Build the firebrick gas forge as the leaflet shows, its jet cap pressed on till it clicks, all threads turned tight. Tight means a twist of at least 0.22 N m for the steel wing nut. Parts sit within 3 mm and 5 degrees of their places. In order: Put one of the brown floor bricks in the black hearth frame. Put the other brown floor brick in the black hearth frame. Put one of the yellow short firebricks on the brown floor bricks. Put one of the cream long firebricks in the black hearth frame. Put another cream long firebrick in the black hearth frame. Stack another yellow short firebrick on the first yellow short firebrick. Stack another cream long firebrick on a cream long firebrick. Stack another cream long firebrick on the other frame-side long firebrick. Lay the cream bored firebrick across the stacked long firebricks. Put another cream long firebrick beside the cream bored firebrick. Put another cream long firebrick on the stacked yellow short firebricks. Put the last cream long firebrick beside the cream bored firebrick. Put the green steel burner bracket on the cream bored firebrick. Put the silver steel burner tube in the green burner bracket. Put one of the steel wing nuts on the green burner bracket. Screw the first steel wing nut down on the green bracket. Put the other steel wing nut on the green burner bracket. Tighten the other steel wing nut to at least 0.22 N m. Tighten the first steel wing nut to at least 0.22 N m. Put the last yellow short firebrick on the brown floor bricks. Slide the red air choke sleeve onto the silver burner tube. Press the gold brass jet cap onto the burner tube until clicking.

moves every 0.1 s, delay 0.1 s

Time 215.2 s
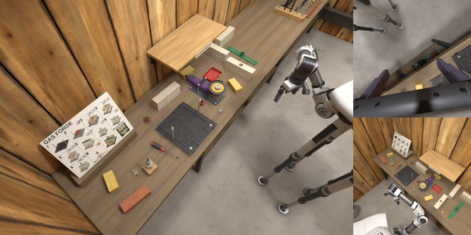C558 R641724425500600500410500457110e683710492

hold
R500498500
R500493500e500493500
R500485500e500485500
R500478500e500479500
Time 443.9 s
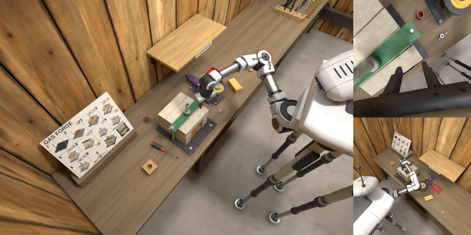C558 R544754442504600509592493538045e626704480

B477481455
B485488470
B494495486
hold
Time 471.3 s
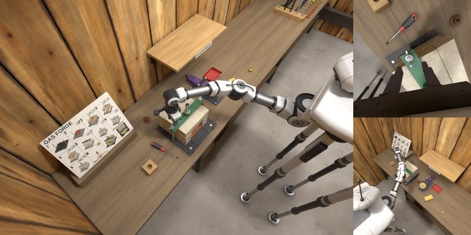C558 R488754402500600501439499579045e573713427

R499504498
R499501499500498500500
hold
hold
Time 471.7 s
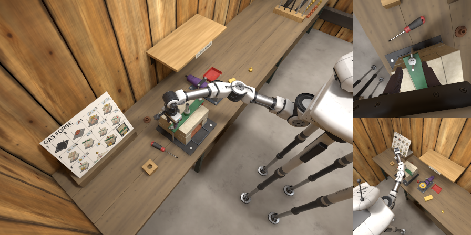C558 R488756401500600500431500573045e573714426

R501503501500507500500
R501507501501512500500
R501511501501510500500
R500514500500505500500
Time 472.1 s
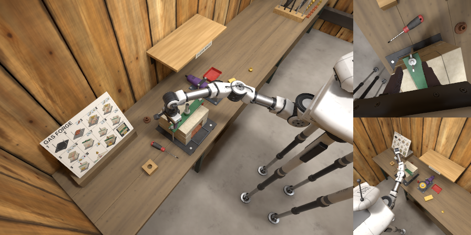C558 R488757401500600500439500579045e573715428

R500516500
R500516500
R500514500
R500511500
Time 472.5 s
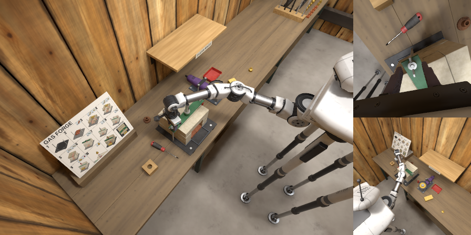C558 R488764402500600500441500581045e573718429

R500506500
hold
hold
R500499500500500500460
R500500500500500500460
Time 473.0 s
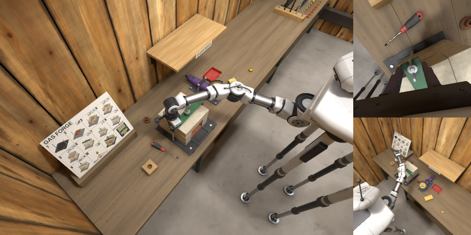C558 R488766402500600500441500581045e573718430

R500500500500500500460
R500500500500500500460
R500500500500500500472
hold
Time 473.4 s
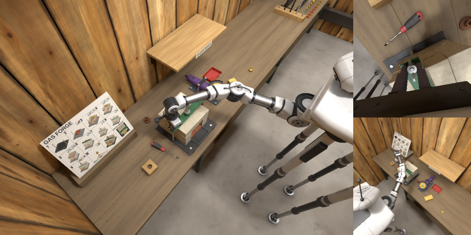C558 R488766402500600500441500581021e573718430

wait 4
R500500500500522500500
R500500500500545500500
R500500500500554500500
R500500500500552500500
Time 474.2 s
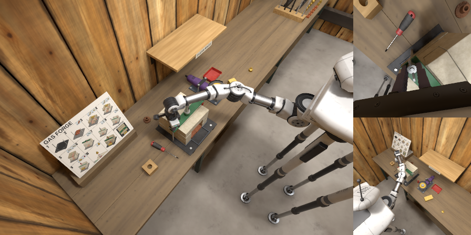C558 R488766402500600500479500598021e573718430

R500500500501543500500
R500500500501534500500
R500500500501529500500
R500500500500526500500
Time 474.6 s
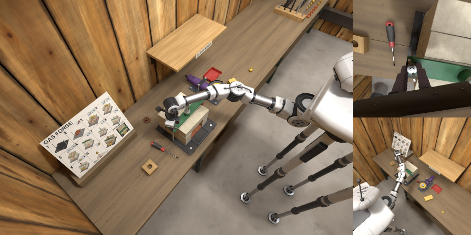C558 R488766401500600500537500593021e573718429

R500500500500520501500
R500500500500513500500
R500500501500509500500
R500500501500509500500
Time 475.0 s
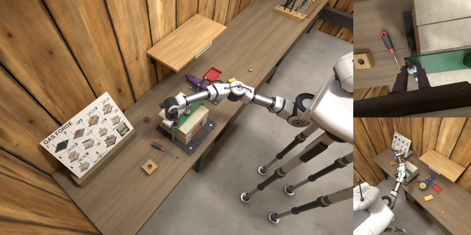C558 R488766401500600500560500580020e573717430

R501500500501509500500
R501500500501510500500
R500500500500516500500
R500500501500522500500
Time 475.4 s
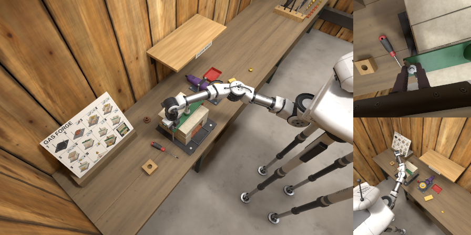C558 R488766401500600500571500570020e573717430

R500500501500520500500
R501500501500514500500
R501500501500510500500
R501500501500509500500
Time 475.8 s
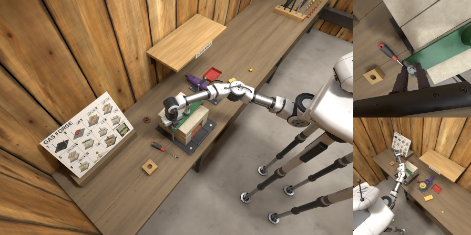C558 R488766401500600500586500551020e574717430

R501500501501510500500
R501500501501510499500
R501500501500509499500
R501500501500509500500
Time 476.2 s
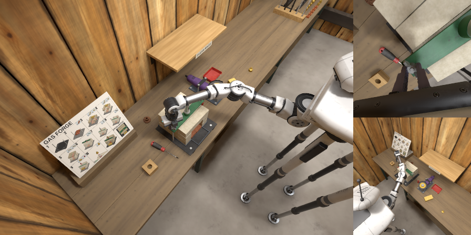C558 R488766401500600500592500539020e573717430

R501500501500510500500
R501500501500510500500
R501499501500510499500
R501499501501510499500
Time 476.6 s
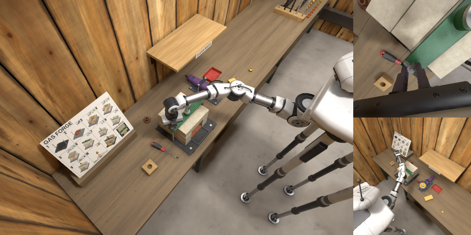C558 R488766401499600500596501527020e574717430

R501499501501510500500
R501500501500510500500
R501499501500510500500
R501499501500510499500
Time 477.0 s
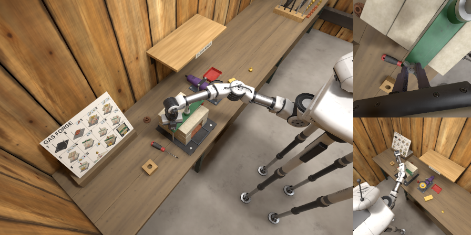C558 R488766401500600500599501514020e574716430

R500500500500499500500
hold
hold
hold
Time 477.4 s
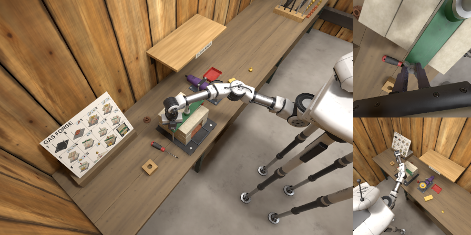C558 R488766401499600500599501512020e574716430

hold
R500500500500500500515
hold
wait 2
R500499500
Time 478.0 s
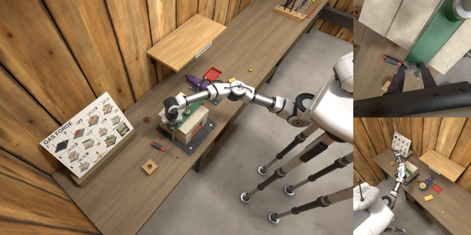C558 R488766401499600500599501512035e574716430

R500490500
R501478500500499500500
R510474503500491500500
R522479507499481501540
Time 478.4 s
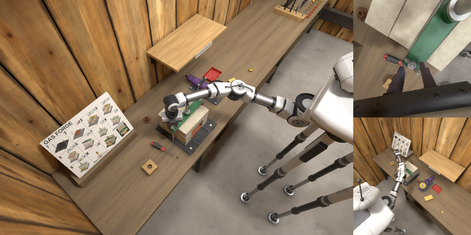C558 R490759402499600500598501518035e575713430

R535485514499473501540
R545489520499469501540
R550493527499467501540
R551497532499467501538
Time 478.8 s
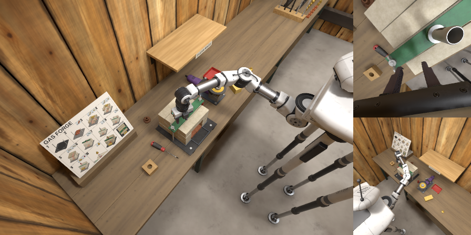C558 R507754410497600498582503557059e587708453

R549500537500467502500
R546503540500467502500
R544505542500467502500
R543506544500467502500e549515538
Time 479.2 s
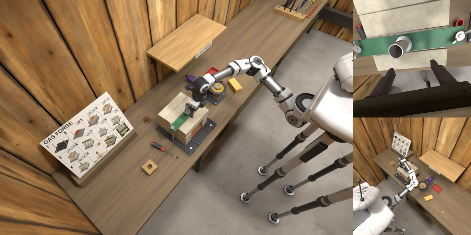C558 R526755427494600497546505589082e607710473

R542508545501467502500e550519534
R542509545501467502500
R542510544502467503500
R541510544502468503500
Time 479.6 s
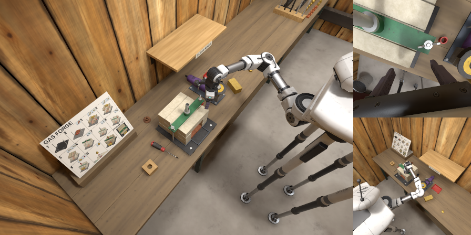C558 R544759446492600496498504600082e629718486

R541511544502468503500
R540512544502468503500
R540514544502468504500
R540514544503468504500
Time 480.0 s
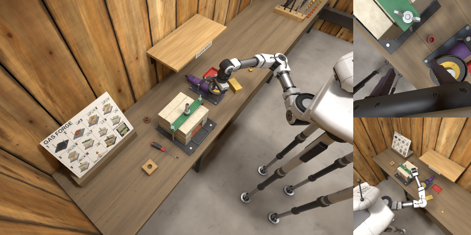C558 R561764465488599494453500588082e653727492

R540514544503467504500
R540514544504467504500
R540516543504468504500e544525493
R539516543504468504500
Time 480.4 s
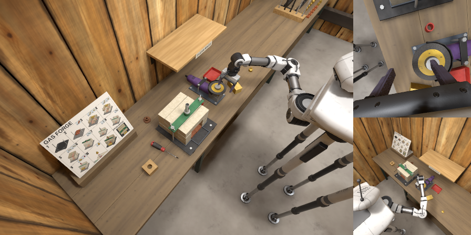C558 R579770484485599493418491557082e674737491

R538516543504467504500
R539517542505467505500
R538518541506467505500
R536517540506468505500
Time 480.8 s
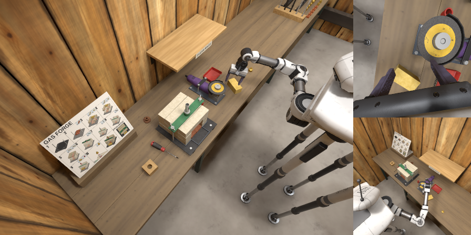C558 R595777502481598491402482512082e690745485

R532516535505469504500
R528516530505471504500
R520513522505475504500
R512509514504481503500
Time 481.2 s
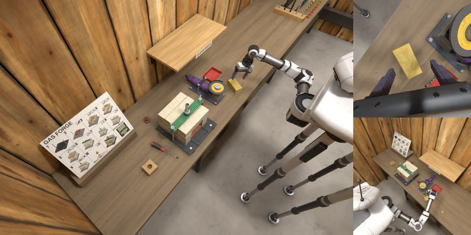C558 R607784515478597490408476470082e697749482

R506505507503489502500
hold
hold
R500500500
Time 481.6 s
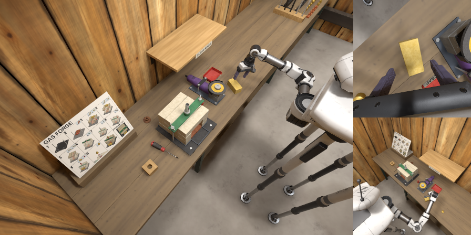C558 R608785517478597490412476460082e698750481

R500501500
R498510500
R495523500
R492532499500499499500
R491534498e493519498
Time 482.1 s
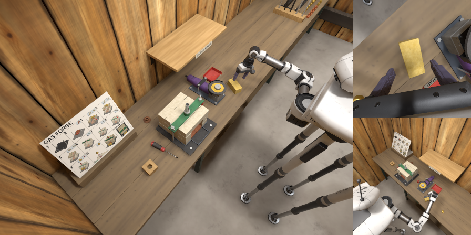C558 R607792517478597490411476460082e697754481

R493530497500500500500
R495523498
R498513499
hold
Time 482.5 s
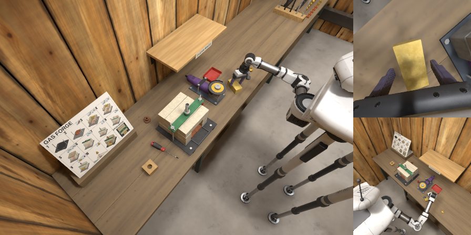C558 R604803516478597490412476460082e695760480

hold
R500500500500500500463
R500500500
hold
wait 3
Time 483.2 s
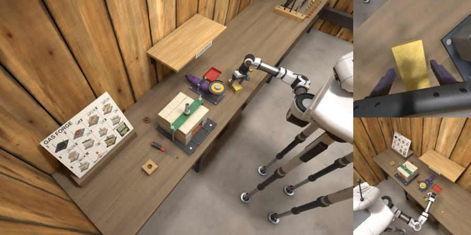C558 R604804516478597490412476460082e696760480

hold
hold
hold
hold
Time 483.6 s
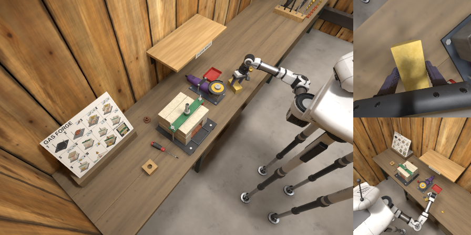C558 R604804516478597490412476460060e695760480

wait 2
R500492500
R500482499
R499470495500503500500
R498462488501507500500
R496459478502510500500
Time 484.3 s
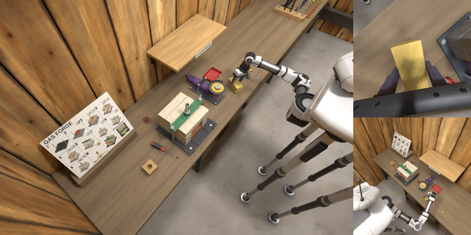C558 R604795515478597491410477463060e696754481

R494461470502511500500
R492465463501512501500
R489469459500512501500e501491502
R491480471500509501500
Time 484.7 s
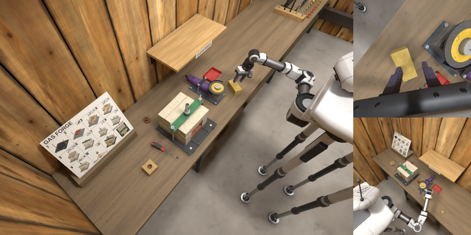C558 R601779501476597498405477478045e698748481

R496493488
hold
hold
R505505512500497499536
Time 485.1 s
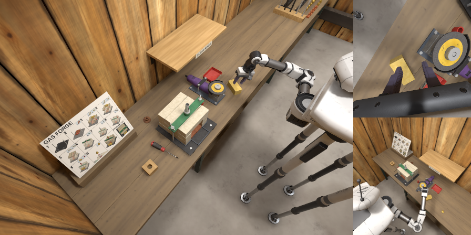C558 R600775496476597499404476483045e698748482

R510511524500494499500
R515515532499491498500
R516517534498489498500
R513516530499490498500
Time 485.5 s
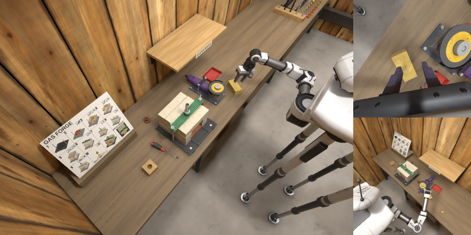C558 R604780506478598496406478474049e699749481

R509514522499492498500
R505508512
hold
R500500500501500500500
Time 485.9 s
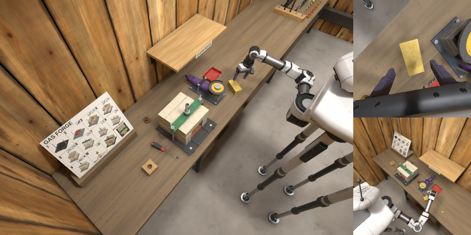C558 R608785514481598492409479465081e698749481

hold
R499502500
R497513500
R494525500
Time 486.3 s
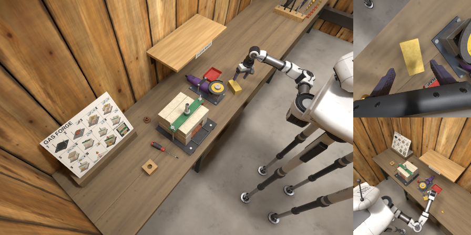C558 R607785514481598493409479465081e698750481

R492532499500499500500
R492533498
R494528499e497517497
R496521499
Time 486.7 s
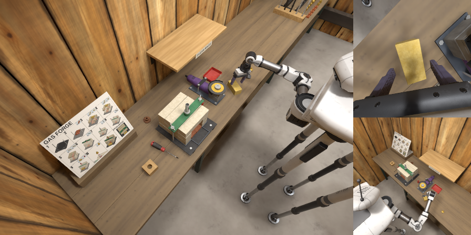C558 R604799514481598492409479464081e696757480

R498512499
hold
hold
R500499500500500500463
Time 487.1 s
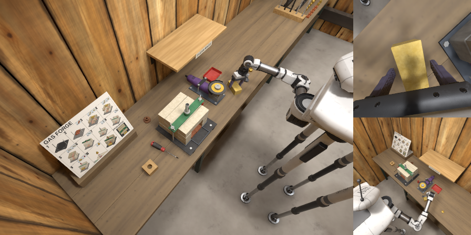C558 R603803513481598493409480464081e696759480

hold
hold
hold
hold
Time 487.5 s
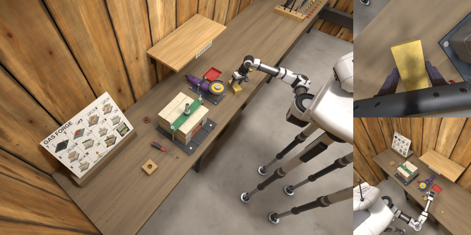C558 R603803513481598493409480464059e696759480

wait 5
R501500500
hold
hold
hold
R500492500
R500482499500501500500
R499469495502504500500
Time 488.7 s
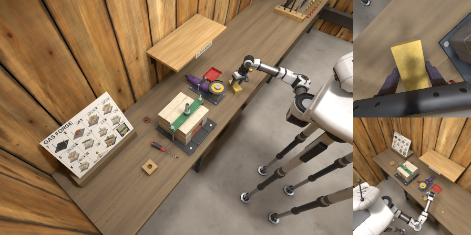C558 R604801513481598493409480465059e696757480

R499460488503508500500
R496456478504512501500
R494458469505514501500e504485501
R491461462505515501500
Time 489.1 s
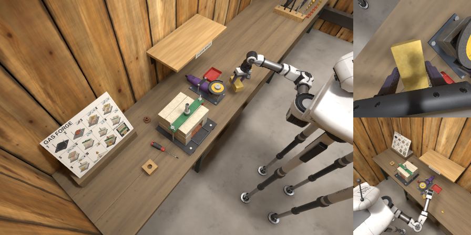C558 R602785506480598500405480476059e698750481

R487465459504515502500
R483471456504515503500
R479476455504516504500
R473484455504515504500
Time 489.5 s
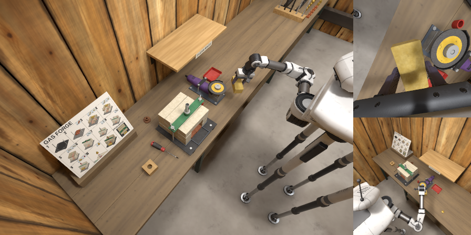C558 R597771488478597512402478497059e694742484

R469492456503514503500
R467497456502513503500
R467500455502513504500e453473513
R468502454502512504500e448472510
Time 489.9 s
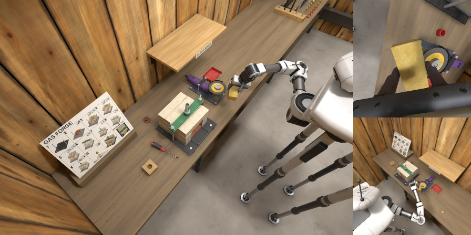C558 R583768469477595521405473516059e675733491

R469503453501511504500e444478507
R470505452500510504500e439488503
R471506452499510504500e436493498
R472507452499510505500e438492494
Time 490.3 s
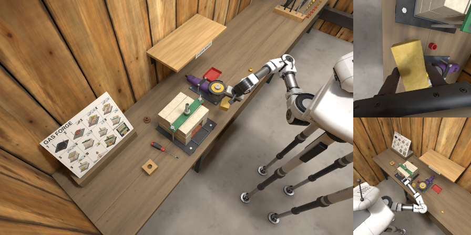C558 R570770449476593526410468530059e649726491

R473508452499509505500e440478487
R472509452498509504500e440481483
R471510453497509504500e440493479
R468512454496508504500
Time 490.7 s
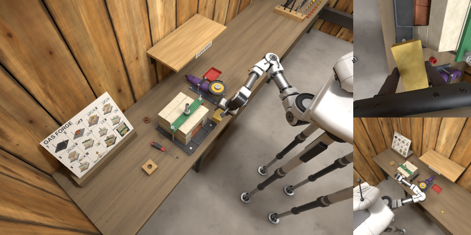C558 R558774428474592528418463543059e623721484

R466513457497508505500
R465515462497508505500
R465516468497507504500
R471517479497505504500
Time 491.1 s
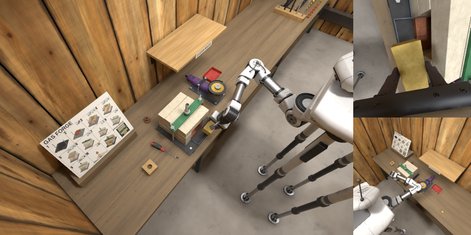C558 R544780410471592527426461554059e602724472

R478517489498503504500
R488510497
R496503500
hold
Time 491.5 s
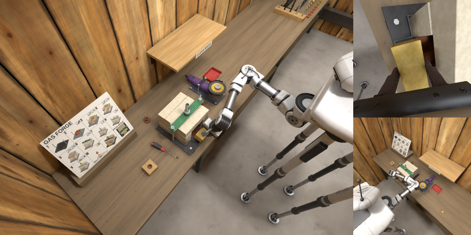C558 R536786406469591526430459558059e598727469

hold
R496500507
R491501512499500500500
R493503510
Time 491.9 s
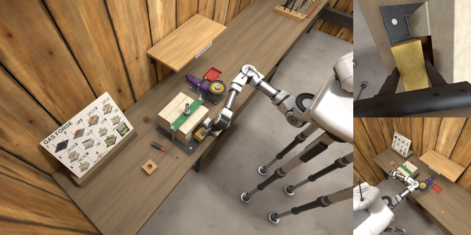C558 R534786408469592525429460558059e599727470

R498506504
R500517500e499512500
R500527499
R500525499
